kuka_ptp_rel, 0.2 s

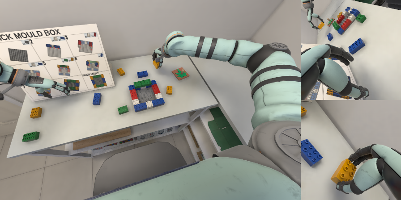R joints 73 62 -70 99 70 -65 72, 592 -204 89, 1 0 -100, 99 17 1, 42, tips 13 13 105, 20 67 105, 6 67 105. L joints 60 73 -56 85 144 -79 -51, 503 300 86, 0 0 -100, -4 100 0, 62, tips 13 -2 104, 20 -77 105, 6 -77 105. Torso joints 223. Base. Head -15 53. Camera 140 -19 529, 46 -16 -87, -26 -96 4

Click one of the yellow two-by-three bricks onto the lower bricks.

R: PTP_REL {A1 -1.08, A2 1.54, A3 -0.47, A4 11.27, A5 -3.61, A6 -8.62, A7 15.35}
R: GRIP(26.5)
